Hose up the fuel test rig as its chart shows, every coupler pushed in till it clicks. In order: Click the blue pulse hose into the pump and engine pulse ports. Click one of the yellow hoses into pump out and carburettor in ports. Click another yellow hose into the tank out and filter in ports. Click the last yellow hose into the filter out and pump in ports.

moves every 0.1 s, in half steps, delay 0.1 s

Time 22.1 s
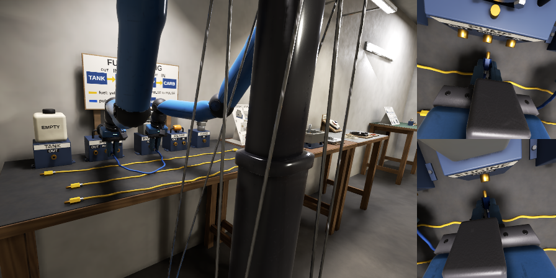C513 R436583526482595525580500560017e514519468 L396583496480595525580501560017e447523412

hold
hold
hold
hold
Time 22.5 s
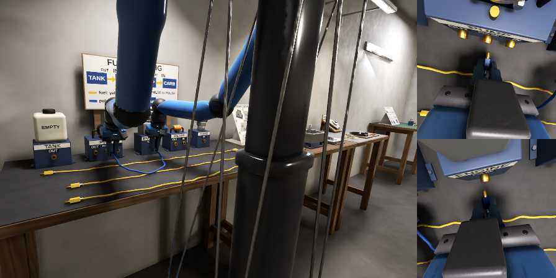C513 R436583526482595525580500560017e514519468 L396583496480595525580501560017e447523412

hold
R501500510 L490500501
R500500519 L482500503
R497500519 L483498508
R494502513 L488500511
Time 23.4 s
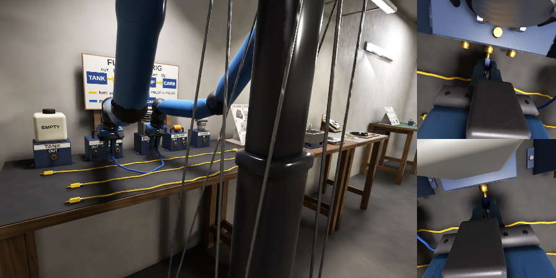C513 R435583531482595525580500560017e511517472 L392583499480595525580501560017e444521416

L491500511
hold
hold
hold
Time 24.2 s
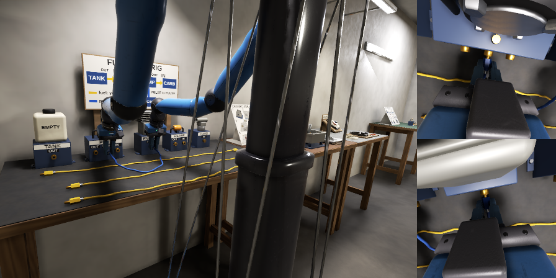C513 R434583532482595525580500560017e509515474 L391583500481595524580501560017e443519418

R481500526 L481502526
R479502529 L480502528
L482502524
hold
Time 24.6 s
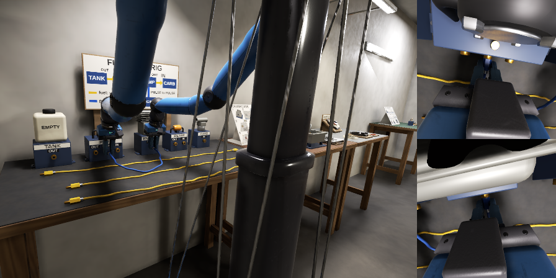C513 R433583533483596524580499560017e507512476 L390583501481595523580501560017e441518421

R489500517 L490500515
R494500510 L495500508
R499500502 L499500502
R502500497 L504500498
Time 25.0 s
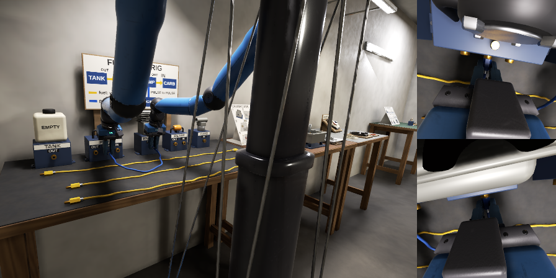C513 R433583533483596524580499560017e508514475 L390583501481595524580501560017e442519420

R504500498 L504500498
hold
hold
R502500497500500500515 L502500497501502498515
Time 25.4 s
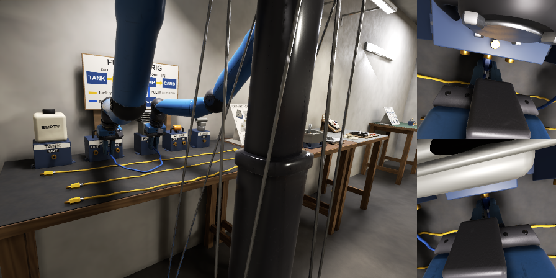C513 R433583533481595525580500560017e509515474 L390583501480595525580501560017e443520418

hold
hold
hold
L504498498
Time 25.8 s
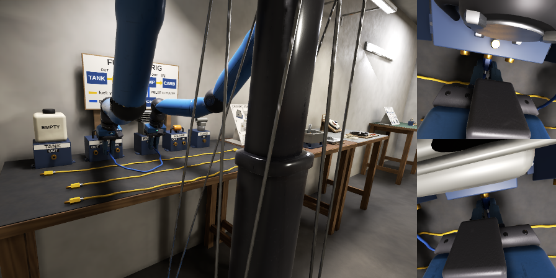C513 R433583533481595525580500560017e510515473 L390583501481595525580500559025e443520418

R501498498
R502494497 L501496498
R507484493 L502492497
R518466483 L506484490
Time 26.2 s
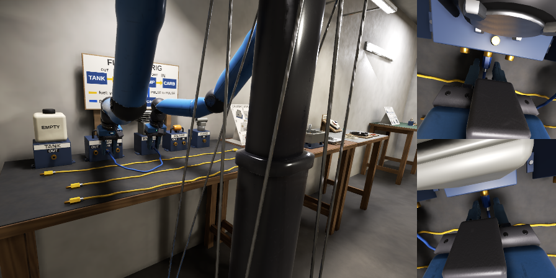C513 R434582532481595525580500560032e510516473 L391583500481595525580500559032e443520417

R531444470 L514472483
R560444477500508500504 L518460471500498500500
R594464501500526500500 L520452461
R617484521501540498500 L519458453500486500504
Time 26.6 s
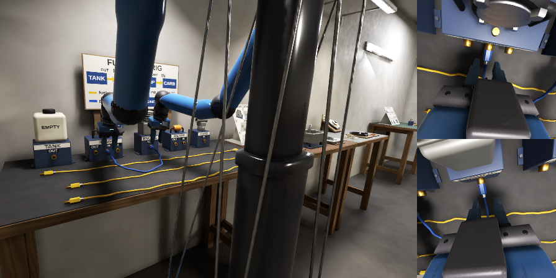C513 R441573528482595526582500558032e518521468 L393577497481595525580500560032e446523413

R623498531501542498500 L511476450499468502500
R626504538501542498500 L504492446499456502500
R624504537500542500500 L500500441500454500500
R625502535500542500500 L499502435500452500500
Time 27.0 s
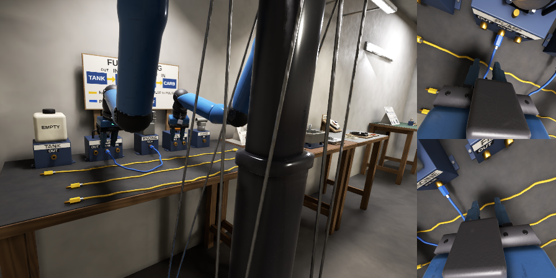C513 R468571534491595531595499531036e532527463 L396571486476595521566500575032e451527405

R626500533501542498500 L500502433500452500500
R625500535503542499500 L502502435500454500500
R625502535503540499500 L501502436500454500500
R626502533501540498500 L501504436498452499500
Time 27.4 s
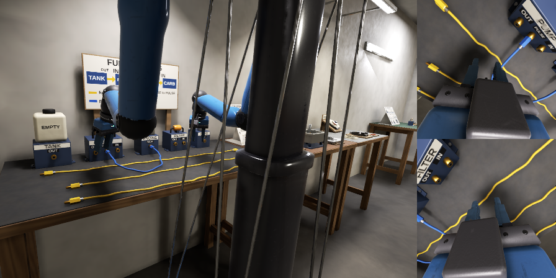C513 R495571542500595533600500500036e541530460 L396571471470595512535500594036e455529397

R626502533501542498500 L502504437498452499500
R623502534501542498500 L502506437499454502500
R623502534501542498500 L502508437499454502500
R624502532501542498500 L502510437500454500500
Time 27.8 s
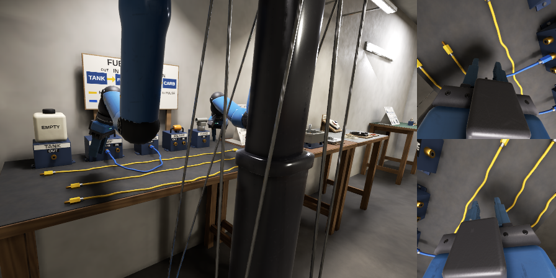C513 R522572550510594531595500470036e547530459 L397572457468595500499500600036e459531391

R624500532501542498500 L504512438500454500500
R625504535501542498500 L503514440500454500500
R623512534501542498500 L502516444500456500500
R615520531501538498500 L503516454499462502500
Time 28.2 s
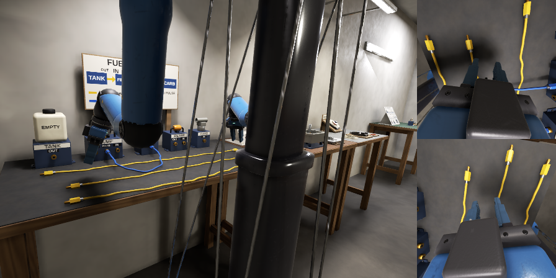C513 R549572557520594527581500441036e550529463 L397575443470595489464499593036e462531386

R600524526501534498500 L503514462497470501500
R577522521501528498500 L502510471498478499500
R551516514501518498500 L502506482500486500500
R527508506501510498500 L501502491500494500500
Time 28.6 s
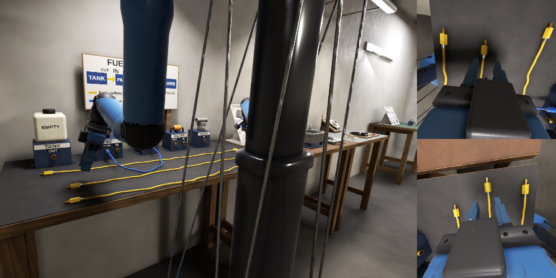C513 R571577563526594521563500423036e553528471 L398578435473595482443500582036e463531383

R511502502 L499500497
hold
hold
hold
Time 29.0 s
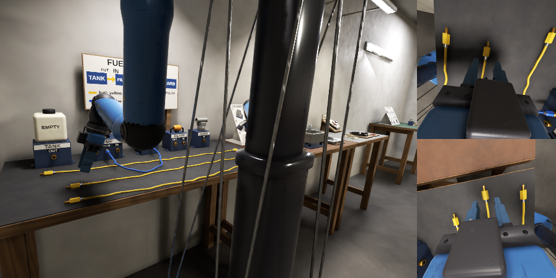C513 R574578564528594520560500420036e554527472 L398578434474595481441500580036e464532383

hold
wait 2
R502508501 L496508495
R504518505 L491518492
R506530509 L486530489
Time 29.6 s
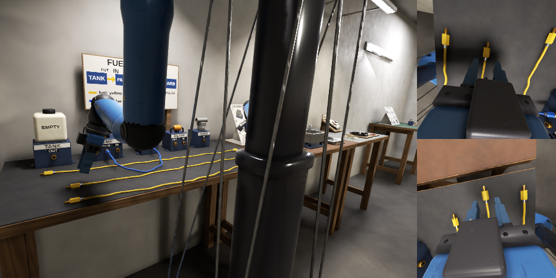C513 R574580564528594520560500420036e554527472 L398580433474595481441500581036e464532383

R507540512502498501500 L483538486
R506540509 L484540488
R506536506 L489538491
R503528502 L494530494
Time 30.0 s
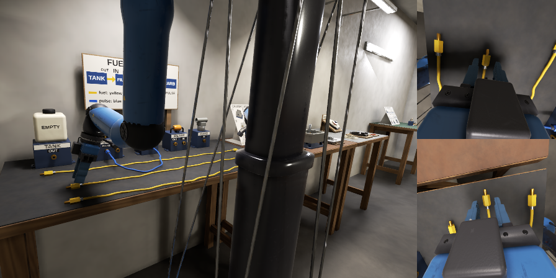C513 R576588566527594521561500421036e555526474 L394588430474595481441500581036e464532383

R500520500 L499522497
R500510500 L500512500
R500502500
L500498500
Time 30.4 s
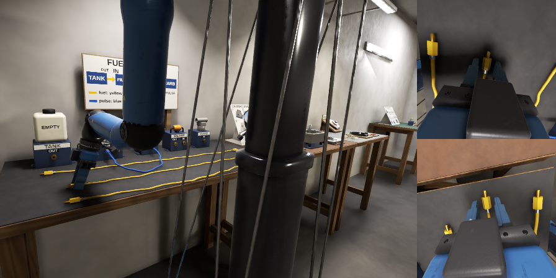C513 R576592567527594521561501421036e555526475 L394592430474595481441500581036e463532383

R501500498500500500464 L500498500500500500464
hold
hold
hold
hold
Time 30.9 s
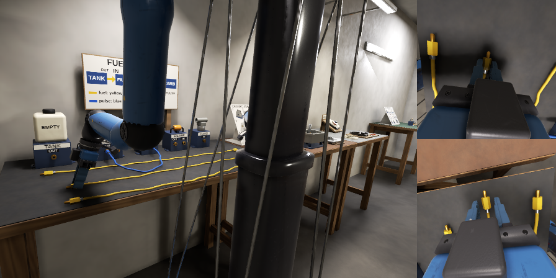C513 R576592567527594521561501421027e555526475 L394592430474595481441500581018e463532383

hold
hold
hold
R498490499500494500500 L500490500500506500500
R497476501500486500500 L500480500500514500500
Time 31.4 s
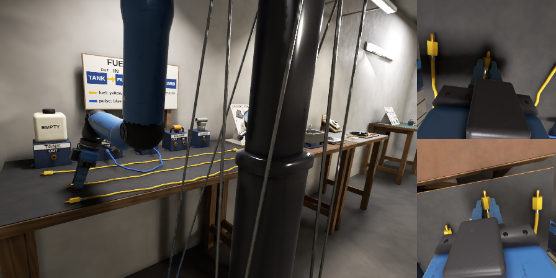C513 R576592567527594521561501421017e555526475 L394592430474595481441500581017e463532383

R494456501500474500500 L499464502500526500500
R489442502500460500500 L499450509500538500500
R469442504500448500500 L498446522500550500500
R446452506500442500500 L498452537500560500500
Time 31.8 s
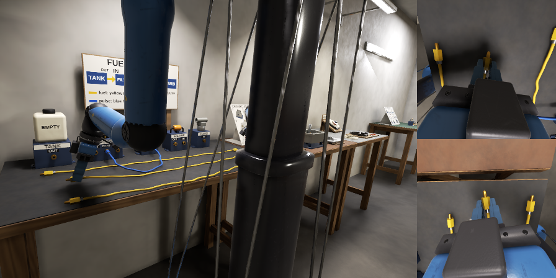C513 R575583567522594526575501434017e555527472 L394585431470595486457500590017e465532381

R421470509498440499500 L498466556500562500500
R402490508497438501500 L497482572500562500500
R392500509499436502500 L495494585500564500500
R389504510502438501500 L498500592501564498500
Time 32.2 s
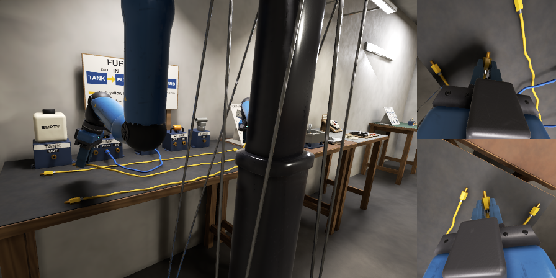C513 R558576568509594533597500475017e553528469 L393577443467594501503500600017e464532382

R388504509500438500500 L499502594501562498500
R389502507499438502500 L500502593500562500500
R390502505499438502500 L499504590502562501500
R393504507499440502500 L499504587503560499500
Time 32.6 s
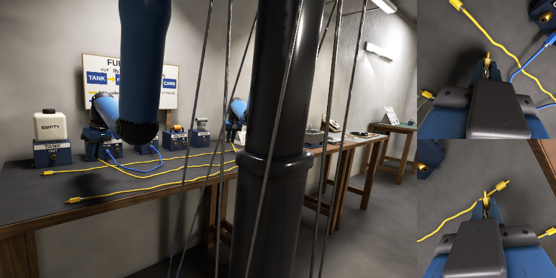C513 R533577570493594533597500522017e549527471 L392577463472595515549501587017e457530391

R411508512501448503500 L495506575501550498500
R430510520502460501500 L489510562500538500500
R447514528500480500500 L483516553500520500500
R457518530 L480518546
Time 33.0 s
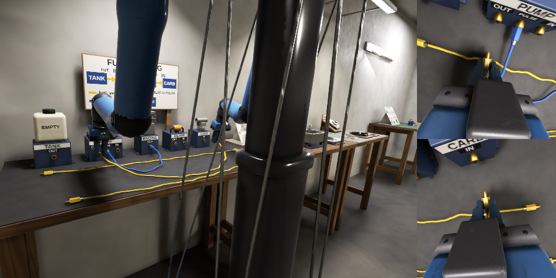C513 R513579572480594528581500558017e544525478 L391579480480595525578500562017e450528401

R471516527 L482514536
R483510520 L486510522
R494504510 L492504509
hold
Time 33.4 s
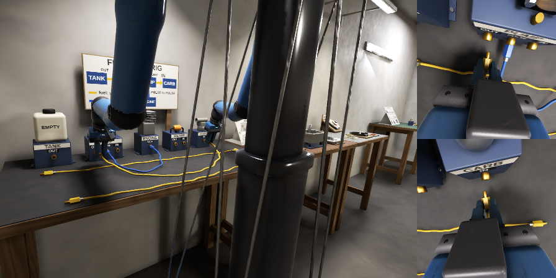C513 R506583578479594527580500560017e541521486 L387583488481595525580500561017e445524409

hold
hold
hold
R500500500500498500500
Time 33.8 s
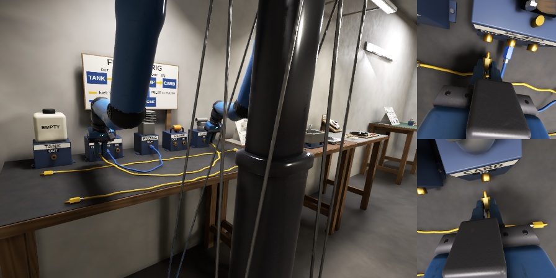C513 R506583578479594527580500560017e540520486 L386583489480595526580500561017e445524409

hold
hold
hold
hold
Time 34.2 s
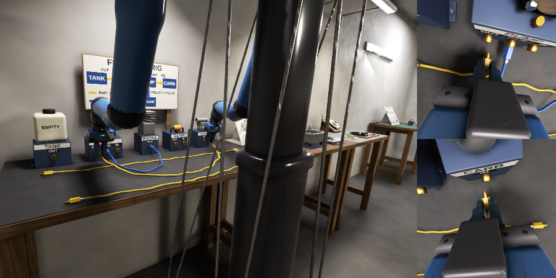C513 R506583579479594527580500561017e541521486 L386583489480595526579500561017e445524409

hold
hold
hold
R502498511 L489498502
R503498521 L481498504
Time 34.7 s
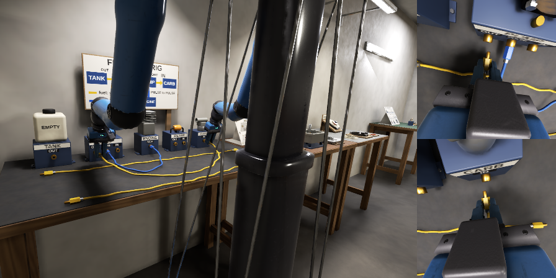C513 R506583579479594527580500561017e541521486 L386583489480595526580500561017e445524409

R499500521 L483498508
R494500517 L490500512
R492500512 L492500512
R492498509 L494500510
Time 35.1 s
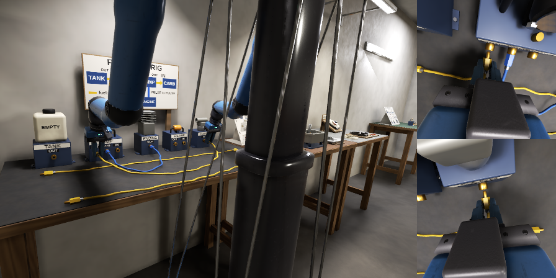C513 R505583583479594527580500560017e540518490 L383583491480595526579500561017e442522411

R491498511 L491498511
R492500512 L491498511
R492500512
L495500508502500501500
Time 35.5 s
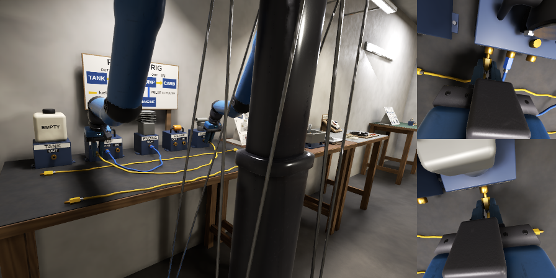C513 R504583584479594527580501561017e538516493 L382583492481595525580500560017e441521414

hold
hold
R495500508 L491500511
R491500513 L490498512
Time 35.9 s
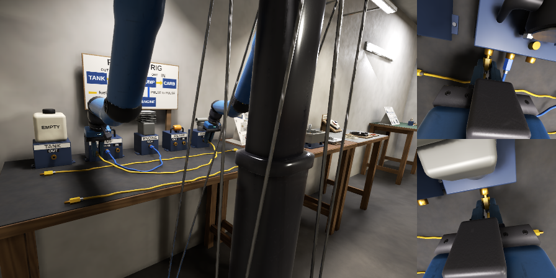C513 R504583585479594527580500561017e538516493 L381583493481595526580500561017e441521414

R488500519 L488498516
R486500522 L484500521
R483500527 L482500524
R482500529 L480500528
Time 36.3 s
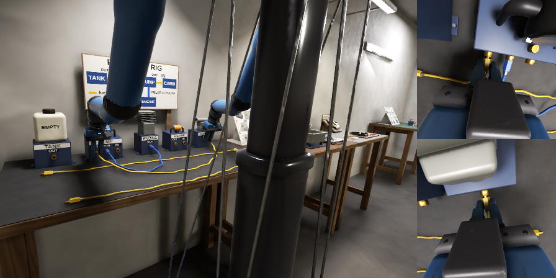C513 R504582585480595525580501561017e537514496 L381583493482595525580500560017e439519416

R482500529 L480500528
R486500522 L485500519
R490500515 L491498513
R495500508 L496498507
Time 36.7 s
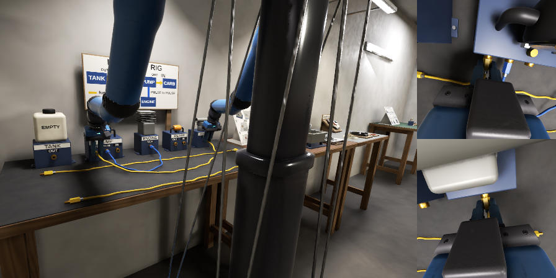C513 R503583586480595525580501560017e537513497 L380583494482595524580500560017e438518417

R501500503 L500498500
R504500498 L503498495
R502500497 L503498495
L503498495
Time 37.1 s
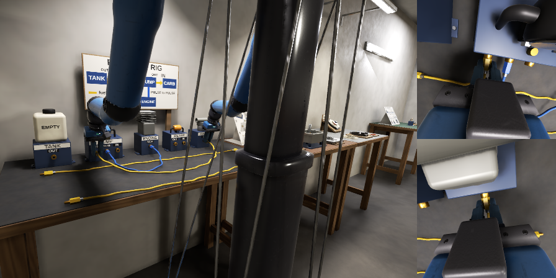C513 R503583586479594527580500561017e538515494 L380583494481595526580500560017e440520415

hold
hold
L501498498 B500500500
hold
R502498497
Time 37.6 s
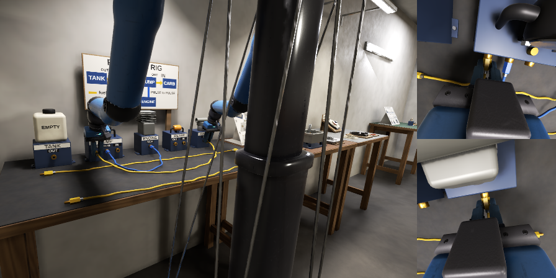C513 R503583586479594527580500560017e538515494 L380583494480595526580500560017e440520415

hold
R502498497500500500515 L501498498500500500515
hold
hold
hold
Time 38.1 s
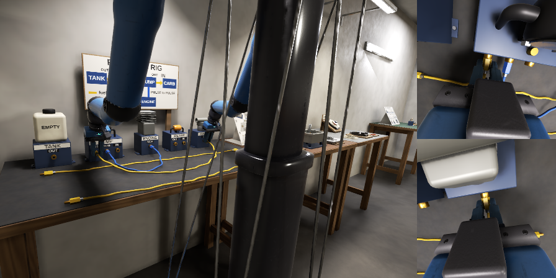C513 R503583586479594527580500560017e538515494 L380583494481595526580500560027e440520415

hold
hold
R501496498 L502496497
R505488492 L506490490
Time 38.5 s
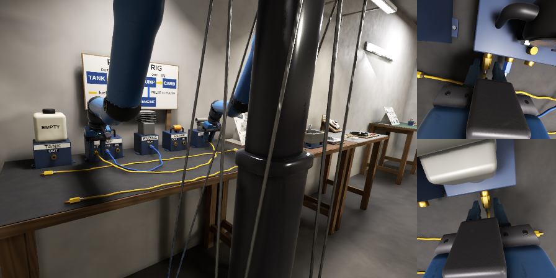C513 R503583586479594527580500560032e538516494 L381583494481595526580500560032e440520415

R514474483 L512476481
R524454473 L518458471
R535446468500508500504 L517450463500494500504
R541460477500530500500 L501458458500476500500
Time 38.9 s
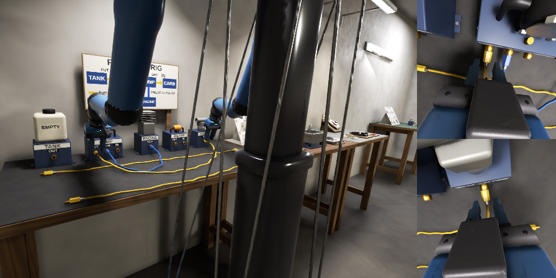C513 R506577582479594527580500560032e540519489 L383577490480595526580500560032e443523411

R545478489500548500500 L483472456500460500500
R547494497500558500500 L469488459499450502500
R545502500500562500500 L461500461499442502500
R542504501500562500500 L460506462499440502500
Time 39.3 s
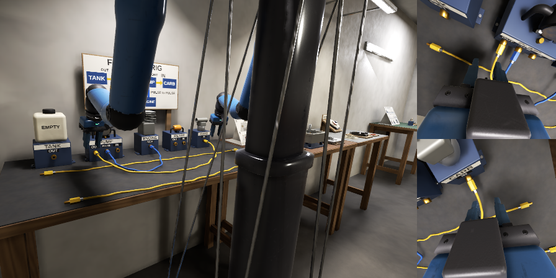C513 R516571579489594533595500532036e543523482 L381571481474594520561500580036e445525407

R542506501498564499500 L463506462499442502500
R543506499498564499500 L464506460499442502500
R546508499501562498500 L464508460501440503500
R547512497501562498500 L464510460501440503500
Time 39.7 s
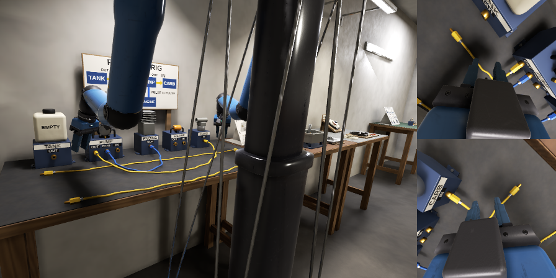C513 R526572579505594534599500484036e543523482 L372572472467594506519501598036e443524407

R549514498500564500500 L464514460500442500500
R552514497500564500500 L462514459500442500500
R550514496500560500500 L465516461499446502500
R543514496501552498500 L471514467501454503500
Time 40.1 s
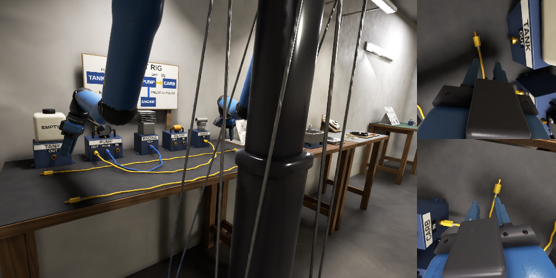C513 R537575579521594527580500440036e543522485 L364575463467594491474500597036e438522410

R534512496501540498500 L477512473501464503500
R522506495500528500500 L485506483500476500500
R511504498500516500500 L494504491500486500500
R504502500500506500500 L498500496
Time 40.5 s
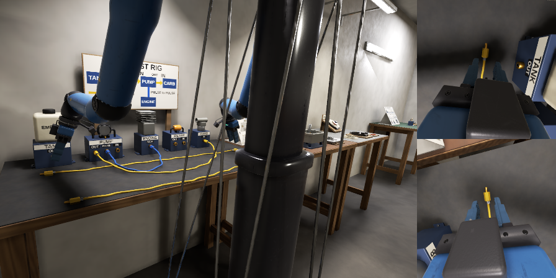C513 R544578578529594520557500418036e543520488 L359578457470594482448500585036e433519412

hold
L500500500500500500500
hold
hold
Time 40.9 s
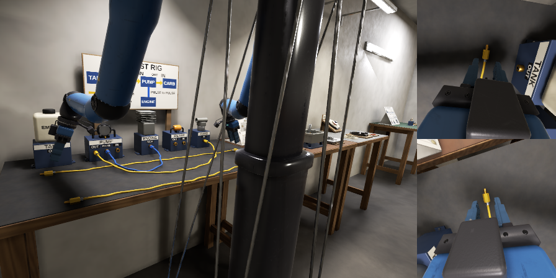C513 R545578578529594519554500416036e544520489 L358578457470594481446500584036e433519412

hold
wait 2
R500506500 L498506496
R502518501 L494516494
R503530502500498500500 L489530491
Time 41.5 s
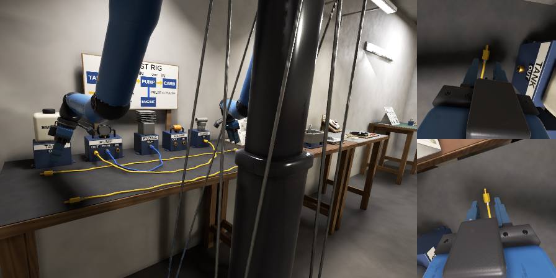C513 R545579578529594519554500416036e543520489 L358579456470594481446500584036e433519412

R502540504 L486538489
R502542504 L488540490
R502538501 L492538495500498500500
R500528500 L497530498
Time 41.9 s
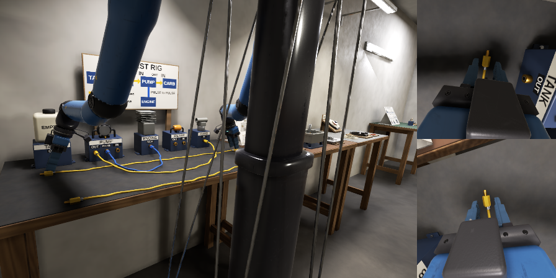C513 R545588579529594519555500416036e543519490 L355588454470594481446500584036e431518412

R500520500 L498520499500500500500
L501510498
R501502498
hold
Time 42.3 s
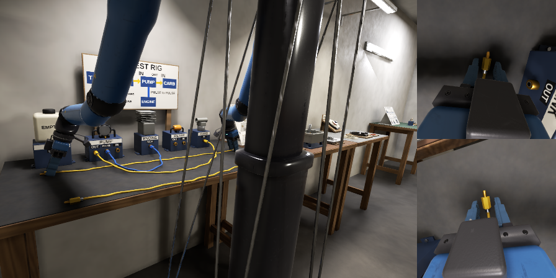C513 R545592579529594519555500417036e543518491 L355592454471594480445500584036e429517413

R500500500500498500464 L500500500500500500464
R500498500
R500498500500500500500
hold
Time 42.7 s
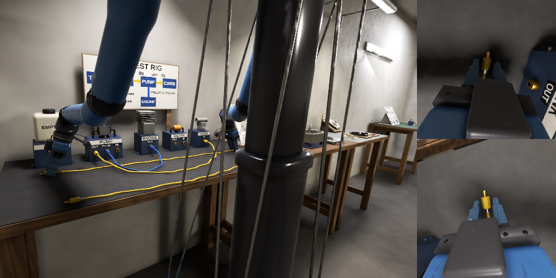C513 R545592579529594519556500417022e543518491 L355592454471594480445500584026e429517413

hold
hold
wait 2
R500488500500494500500 L500496500500506500500
R499474502500486500500 L500492500500514500500
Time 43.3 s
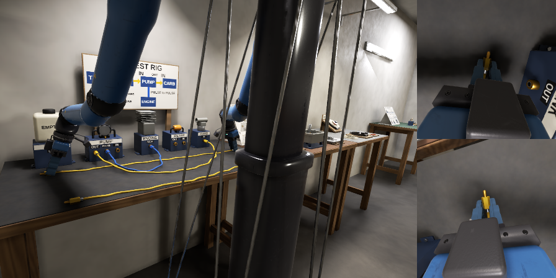C513 R545592579529594519556500417017e543518491 L355592454470594481446500584017e429517413

R496456500500472500500 L500486500500526500500
R487442494500460500500 L499480502500538500500
R469442485500450500500 L501470503500548500500
R447450475500440500500 L500460504500556500500
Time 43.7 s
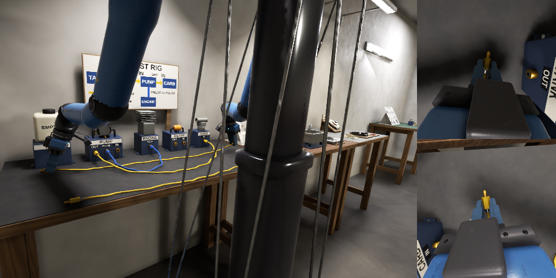C513 R543581579523594526575500433017e545521486 L355588455467594488467500594017e433520410

R423472465500436500500 L500462504500560500500
R405492456498436499500 L502466504500560500500
R395502452498438499500 L504472505500560500500
R394502451499438502500 L506476506500560500500
